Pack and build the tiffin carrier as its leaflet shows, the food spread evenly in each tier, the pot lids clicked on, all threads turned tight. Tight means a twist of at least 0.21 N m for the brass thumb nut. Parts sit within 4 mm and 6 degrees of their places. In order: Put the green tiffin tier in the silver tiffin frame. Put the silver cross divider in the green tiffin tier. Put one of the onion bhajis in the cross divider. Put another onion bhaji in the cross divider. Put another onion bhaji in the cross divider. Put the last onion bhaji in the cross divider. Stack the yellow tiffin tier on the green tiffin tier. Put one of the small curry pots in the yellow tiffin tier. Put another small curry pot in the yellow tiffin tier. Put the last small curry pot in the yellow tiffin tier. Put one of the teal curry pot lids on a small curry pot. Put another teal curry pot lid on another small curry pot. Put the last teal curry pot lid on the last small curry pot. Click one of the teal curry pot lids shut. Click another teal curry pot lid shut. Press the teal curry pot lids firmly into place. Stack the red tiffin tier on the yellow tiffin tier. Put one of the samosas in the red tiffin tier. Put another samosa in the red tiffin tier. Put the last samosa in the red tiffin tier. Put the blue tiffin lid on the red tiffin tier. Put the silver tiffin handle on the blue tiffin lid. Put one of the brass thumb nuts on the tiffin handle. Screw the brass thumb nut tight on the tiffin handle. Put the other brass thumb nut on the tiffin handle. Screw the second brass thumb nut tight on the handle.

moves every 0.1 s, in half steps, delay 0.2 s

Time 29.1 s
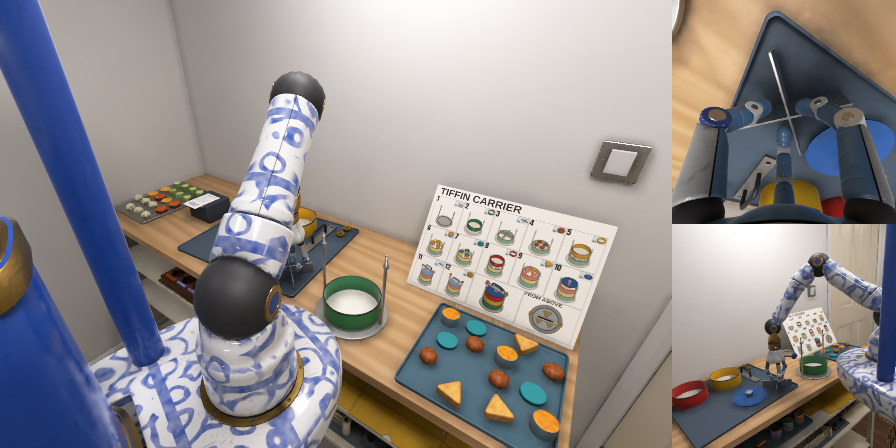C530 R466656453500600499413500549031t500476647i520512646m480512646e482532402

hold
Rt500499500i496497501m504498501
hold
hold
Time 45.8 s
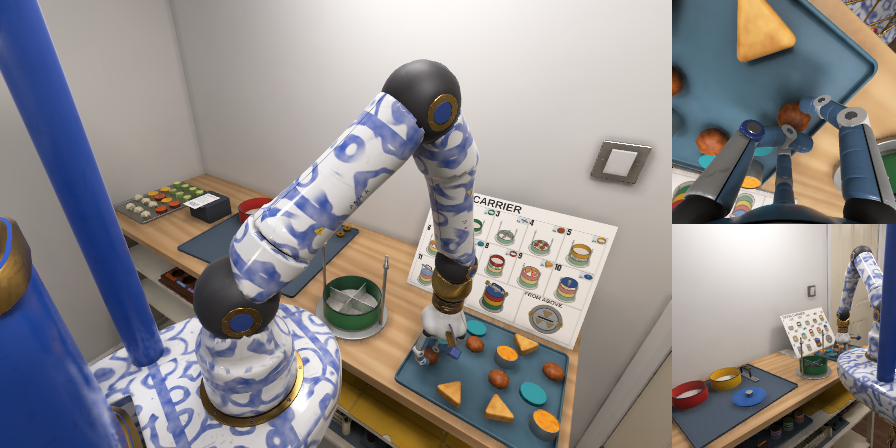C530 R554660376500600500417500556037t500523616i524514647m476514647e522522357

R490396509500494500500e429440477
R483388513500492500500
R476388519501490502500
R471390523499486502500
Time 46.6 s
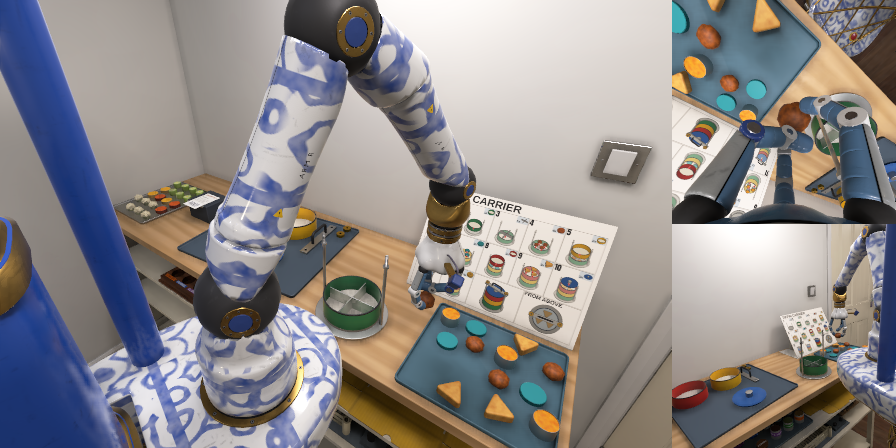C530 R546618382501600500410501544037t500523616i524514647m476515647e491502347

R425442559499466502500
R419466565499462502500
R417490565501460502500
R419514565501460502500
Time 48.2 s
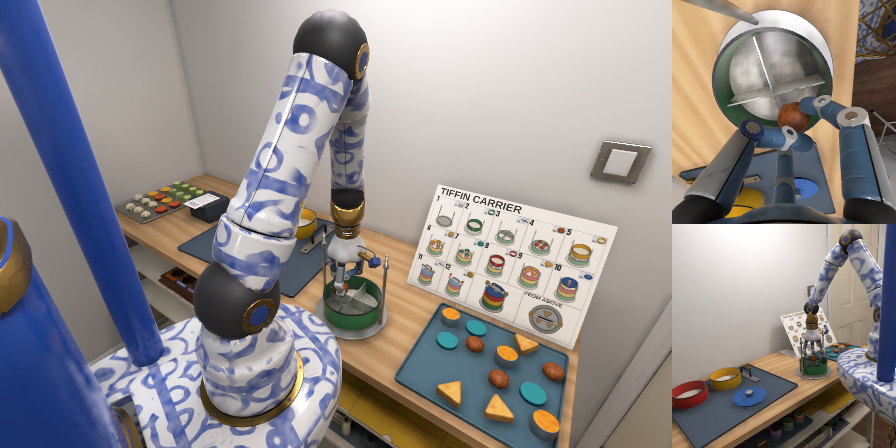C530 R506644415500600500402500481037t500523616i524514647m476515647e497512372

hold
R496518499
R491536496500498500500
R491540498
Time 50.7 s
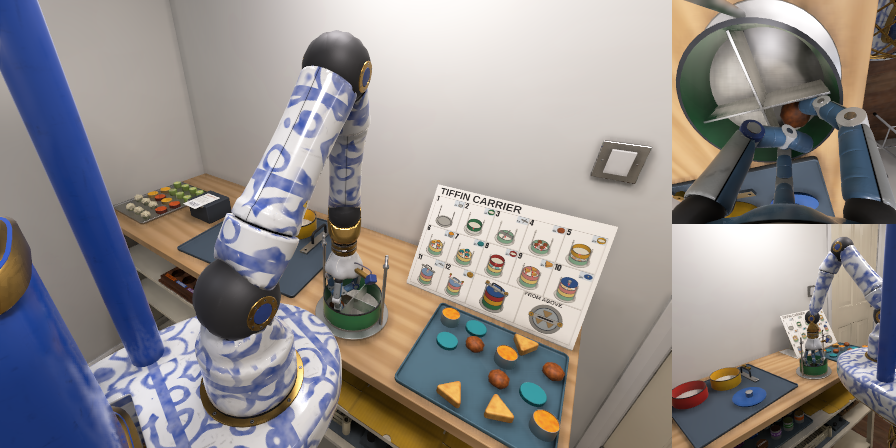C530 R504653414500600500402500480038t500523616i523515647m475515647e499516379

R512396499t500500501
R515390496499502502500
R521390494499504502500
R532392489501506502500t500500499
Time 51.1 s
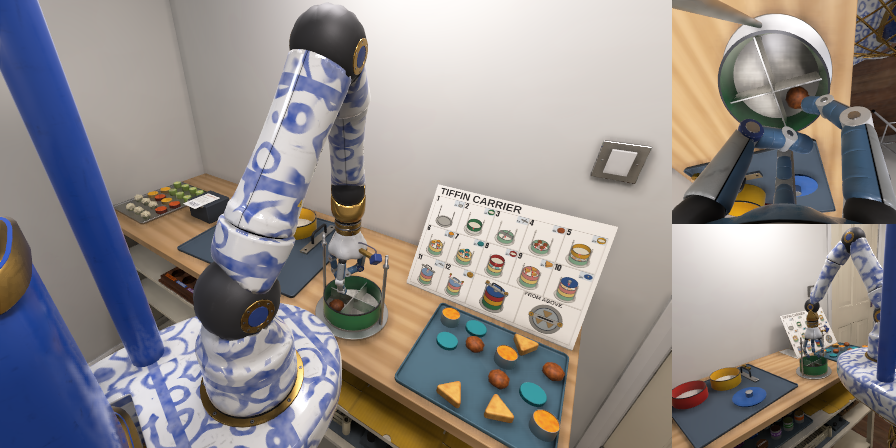C530 R507633414501600500402501481040t500523616i526515647m473516647e493506362

R543398484500508500500
R561414474498512501500
R580436469499516502500t500500501
R597462462499520502500
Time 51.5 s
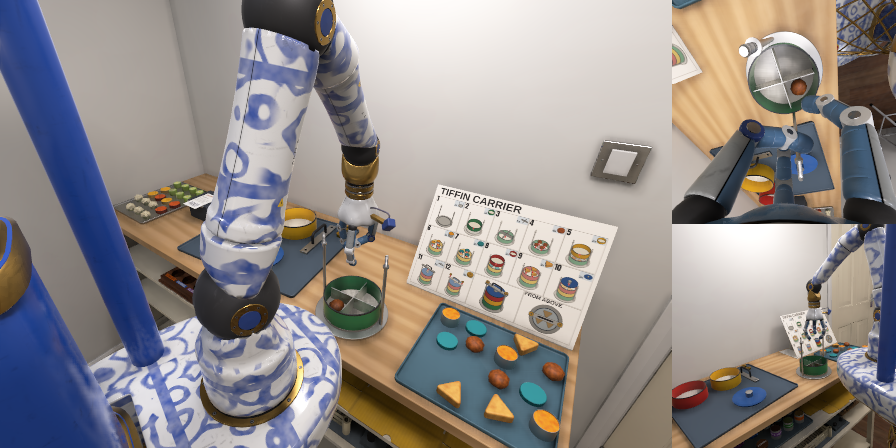C530 R514611411501600501401501486041t500523615i526515647m472515647e484500351

R604486458498520501500
R606500455499522498500
R606504455499522498500t500500499
R606506455499522498500
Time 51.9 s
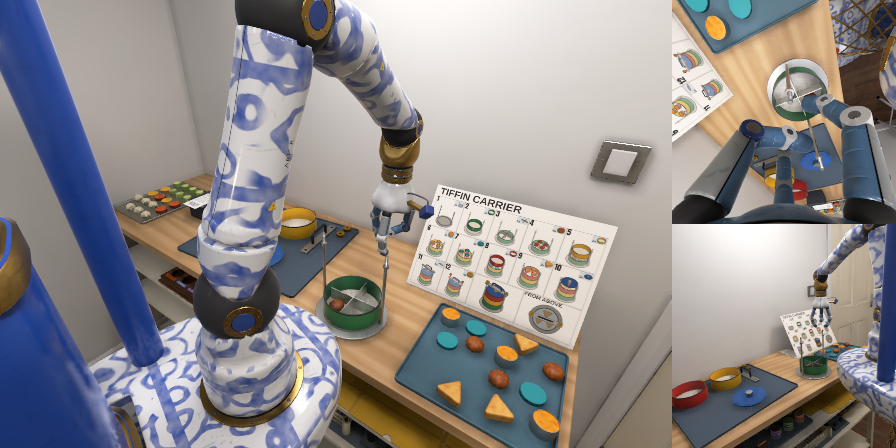C530 R531605404499600500400499498041t500523616i526515647m472516647e487501349

R606512457499520498500
R606516457499520498500
R604518456499520498500t500500501
R604522456499520498500
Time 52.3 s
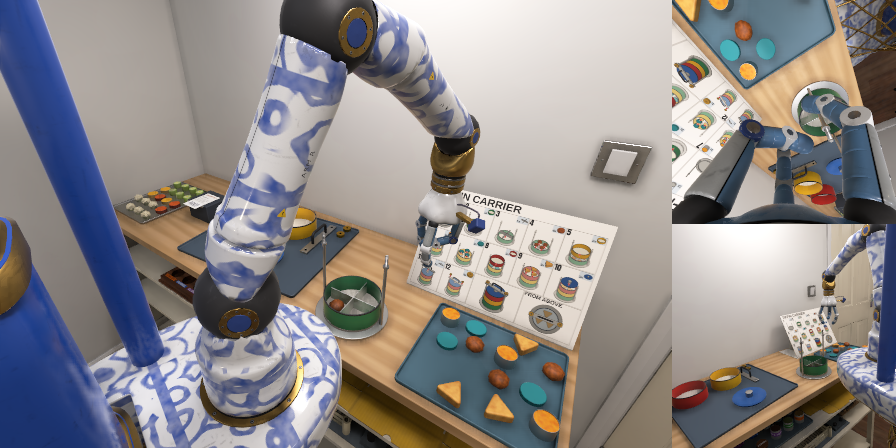C530 R556606393499600500401499515041t500523615i526515647m472516647e502506348

R602528458499520498500
R602534458499520498500t500500499
R601538459499520498500
R599542461501520498500
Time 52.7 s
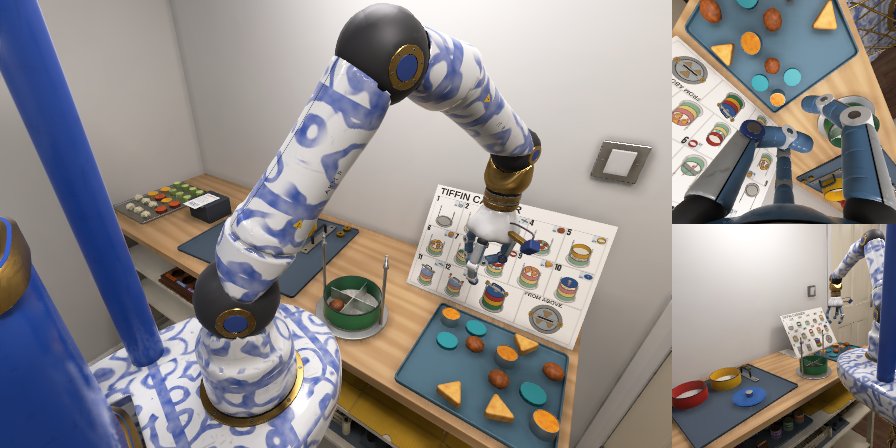C530 R575611384499600500404499527041t500523616i526515647m472516647e512512348

R595548462501520498500t500500501e562562505
R593558463499518496500e562570507
R588564466499516496500
R580574469499516498500
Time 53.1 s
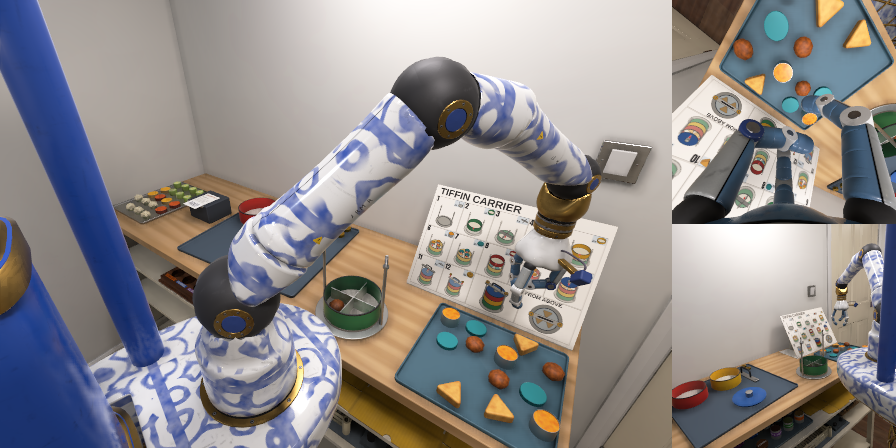C530 R598621374499600500410499543041t500524616i526515647m472516647e530528348

R573582471501516498500t500500499
R559590479501512498500
R546592485499508496500
R527578492499504496500t500499500
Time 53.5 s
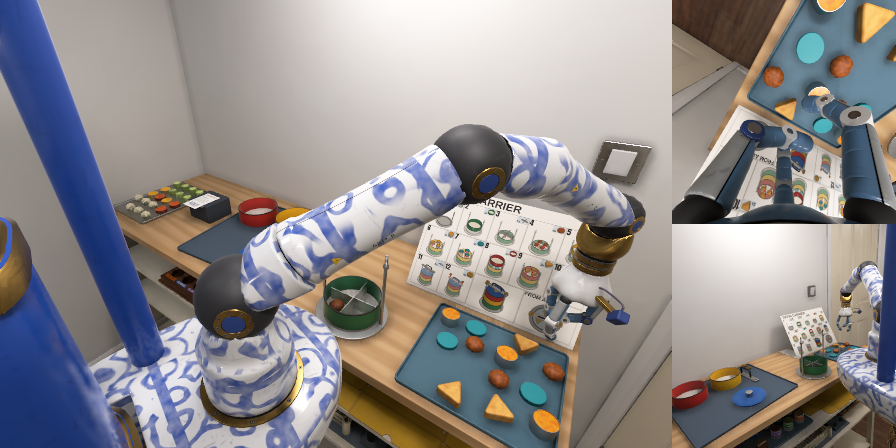C530 R614637367499600500415499553041t500524616i526515647m472516647e542548348

R512558499t500499501
R504530501
R502512501t500500501
Rt500501499
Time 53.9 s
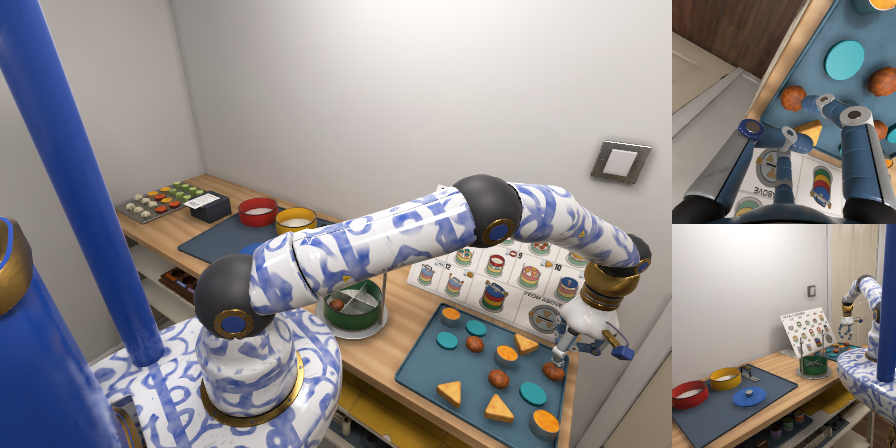C530 R619652365499600500416500555040t500523616i526515647m472516647e546558349

R498500501t500501498
Rt500500499
R498502501
R497516497t500500502
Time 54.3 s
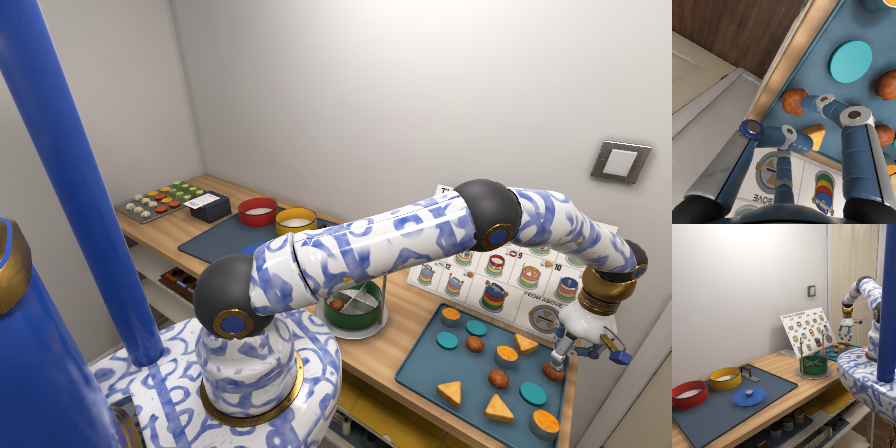C530 R619652366500600500416500555041t500524615i526515647m472516647e546558349

R496532493500502500500
R496538495t500500501
R498532499t500500499
R500518500t500500498
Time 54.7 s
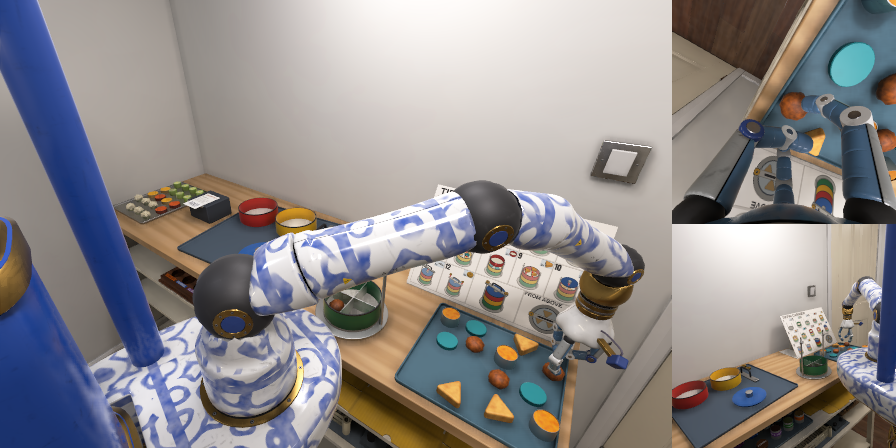C530 R619656365500600500417500555040t500523616i526515647m472516647e546559348

Rt500500499
hold
Rt500500501
Ri497498500m505498500
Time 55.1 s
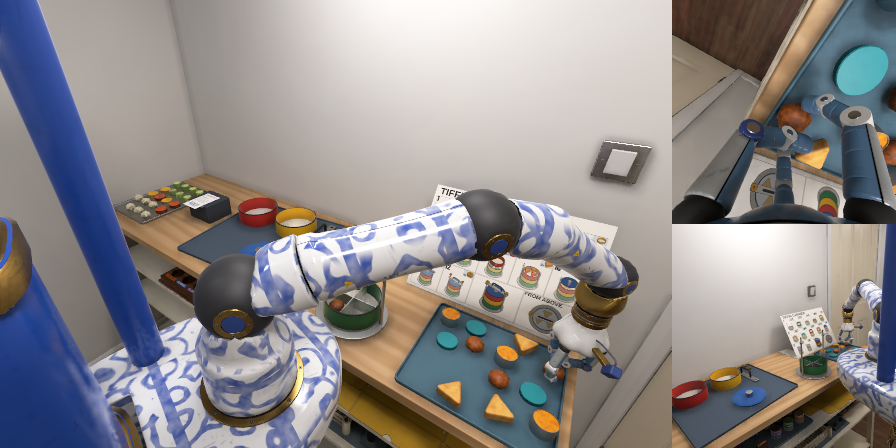C530 R618660365500600500417500556041t500523615i526515647m472516647e547561348

hold
Rt500500499m504498500
Ri496499500m505498500
Ri494499499m506497499
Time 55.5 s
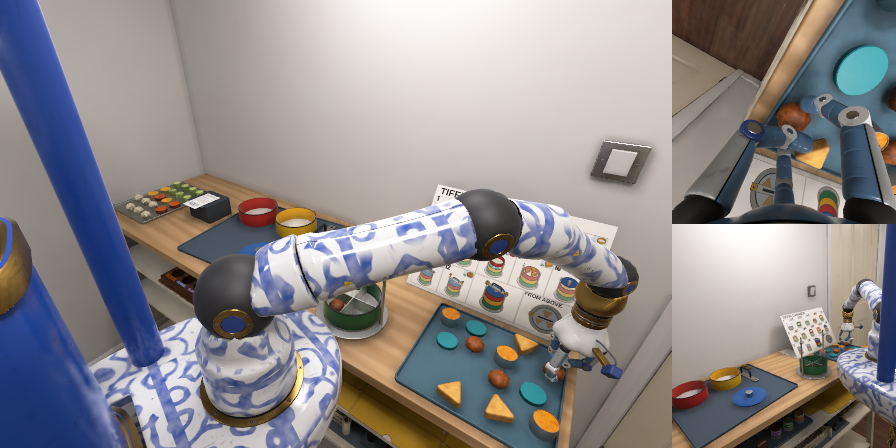C530 R618660365500600500417500556038t500523616i525514647m475514647e547561348

Rt500500501i492499498m507497499
Ri490499497m508497498
Rm509498497
Ri490500497m508500497
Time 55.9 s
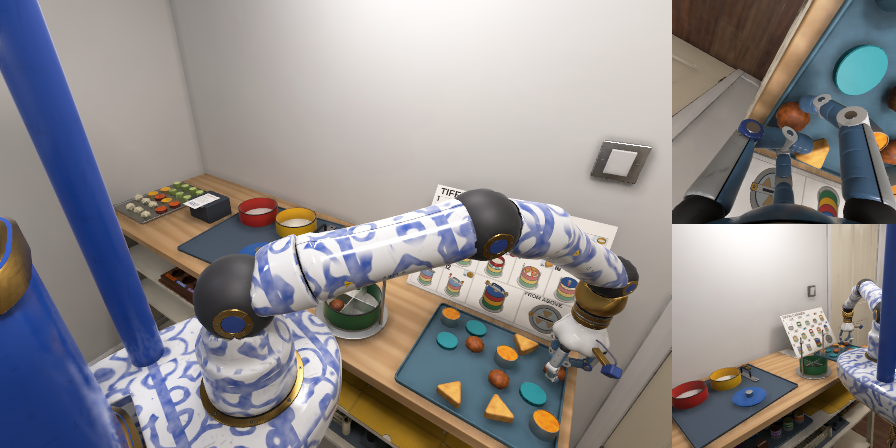C530 R618660365500600500417500556036t500523616i524513647m476513647e547561348

hold
hold
R496470501
R492440502
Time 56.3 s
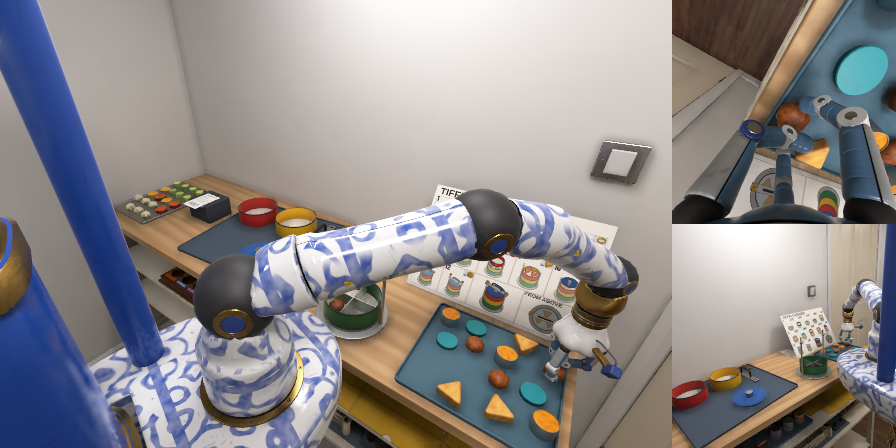C530 R618660365500600500417500556036t500524616i524514647m475513647e547561348

R481412507500504500500
R471400515501506502500
R456398521501510502500
R445402526501512502500
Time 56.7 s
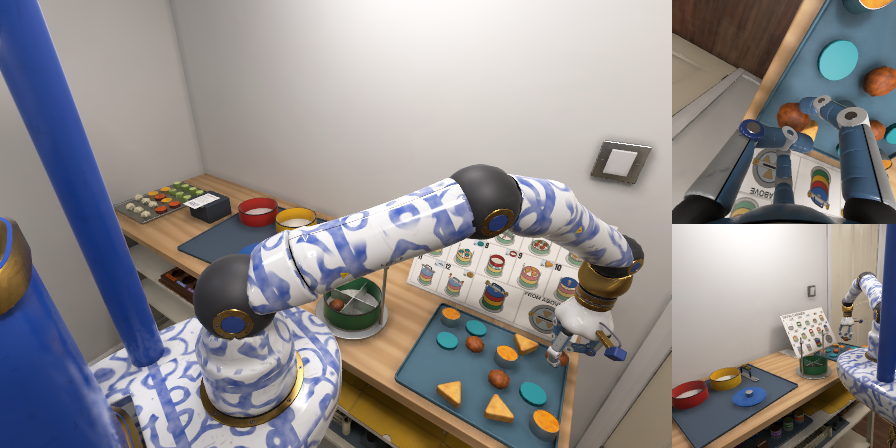C530 R615644366501600500418501557036t500523616i523514647m475514647e542548348

R434412531501514502500
R427418535501514502500
R419424538501516502500
R415432539501518502500
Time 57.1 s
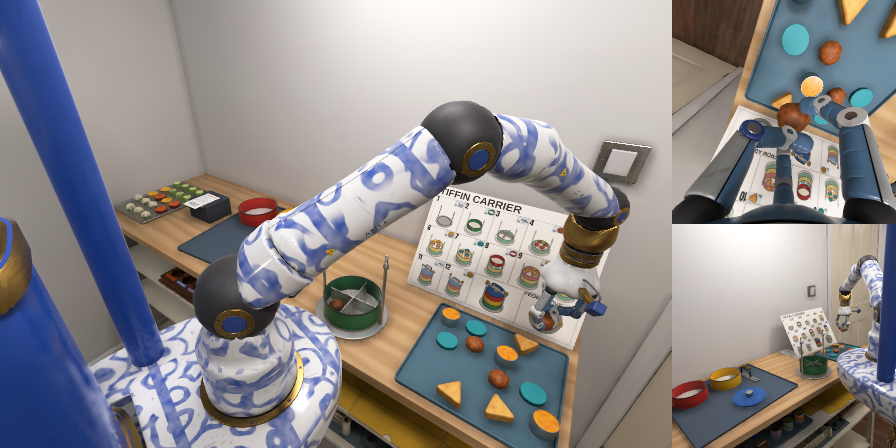C530 R604627372501600500423501564037t500524616i523514647m475514647e534534349

R412440542499518502500
R409446545499518502500
R407452545501518502500
R403458546501520502500
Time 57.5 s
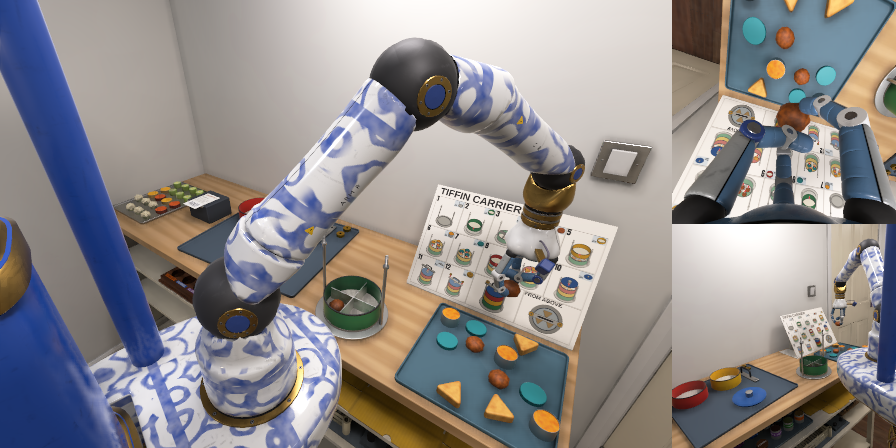C530 R585612381501600500433501574036t500523616i523514647m475514647e516515351

R401464547501520504500
R400470549499522504500
R397476548499522502500
R397480548501520502500
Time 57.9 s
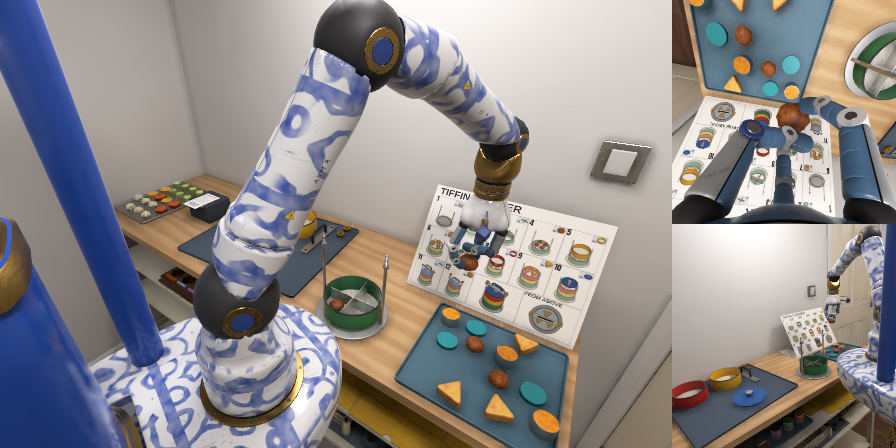C530 R564605391501600500444501583037t500524616i523514647m475514647e501507352

R396484551501520502500
R398490550501520502500
R400498549501522502500
R400508549501522502500
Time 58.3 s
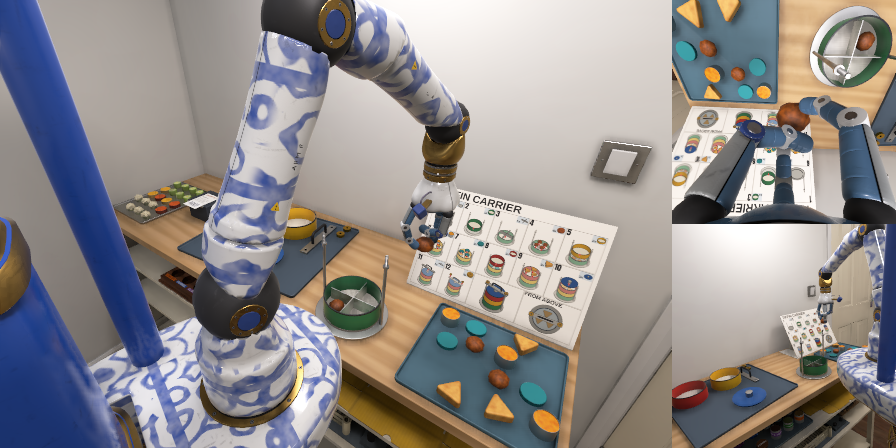C530 R543601402501600500457501590036t500523616i523514647m475514647e489502352

R405528546499520502500
R412550542499516502500
R425570536501514502500
R436584531502514501500
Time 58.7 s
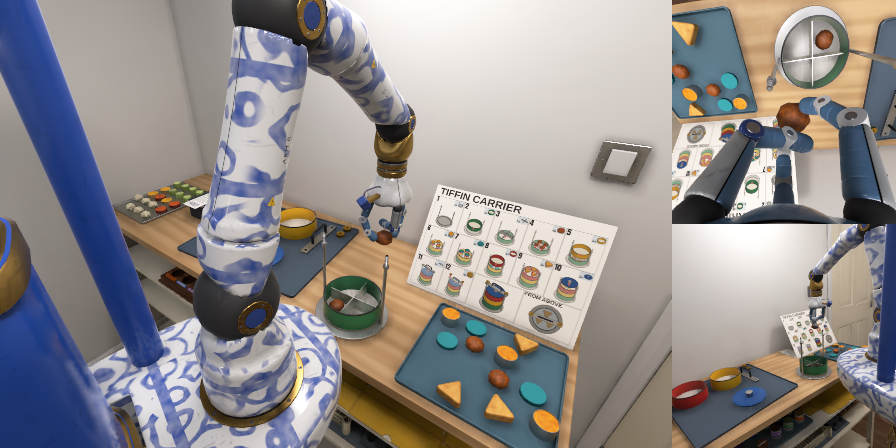C530 R523607412501600499471501596037t500524616i523514647m475514647e484501355

R447594526502512501500
R459598518501508502500
R470602513500504500500
R481596507502502499500
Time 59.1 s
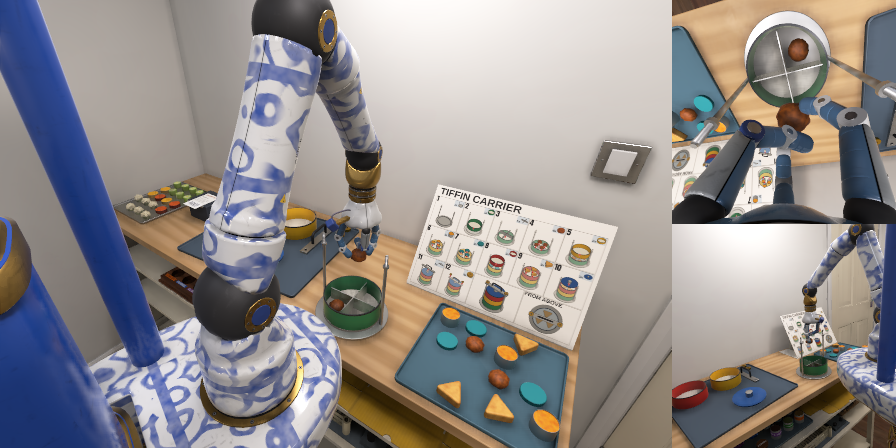C530 R512626418500600499479501598037t500524616i523514647m475514647e488506365

R491578505502502499500
R496556501
R500530500
hold
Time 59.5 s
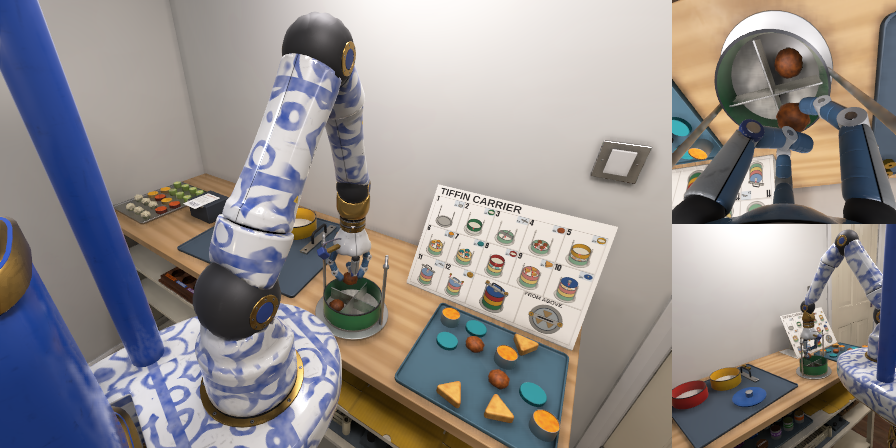C530 R509643419500600499481501598036t500523616i523514647m475514647e493513376

hold
hold
R497518505
R495536512
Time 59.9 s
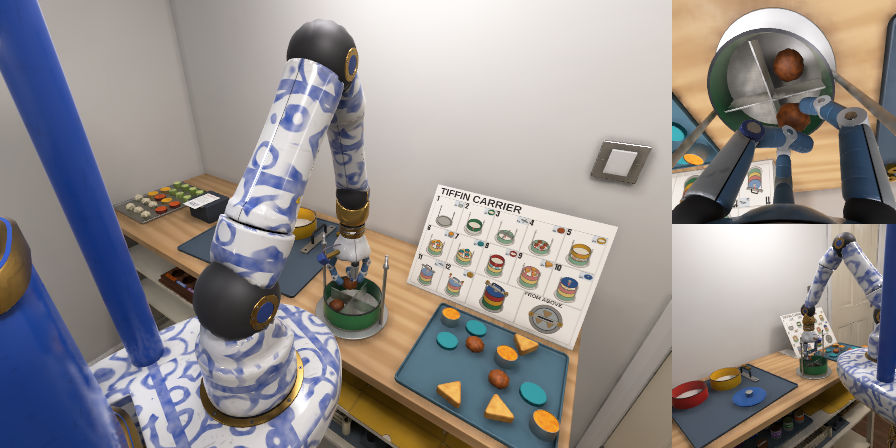C530 R509645419500600500480501598037t500524616i523514647m475514647e494513377

R497542511
R499534504
R500520500
hold
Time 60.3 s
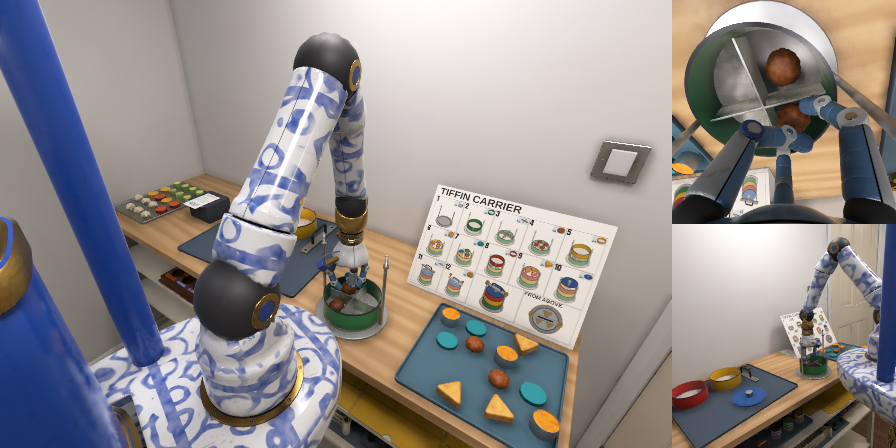C530 R508652421500600499480501598036t500523616i523514647m475514647e495517382

hold
hold
Ri502501500m498501500
Ri504502500m496502500
Ri505503500m495503500
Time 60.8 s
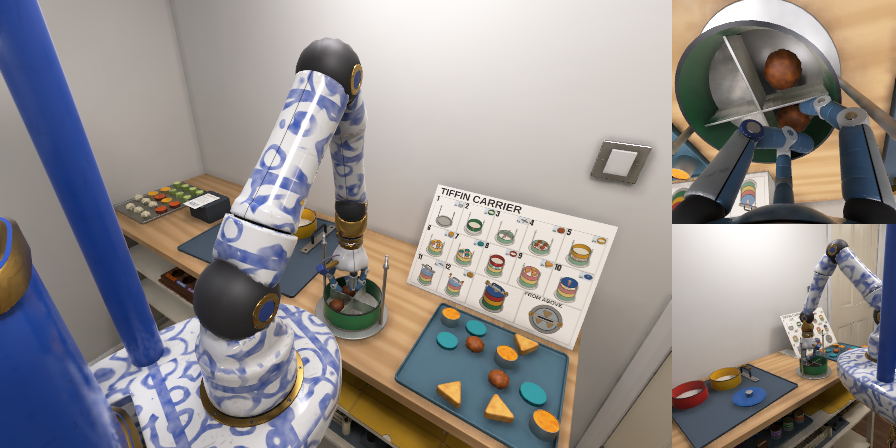C530 R508653421500600500480500598037t500524616i523514647m475514647e496519384

Rt500500499
Rm497501500
Ri501500500m499498500
hold
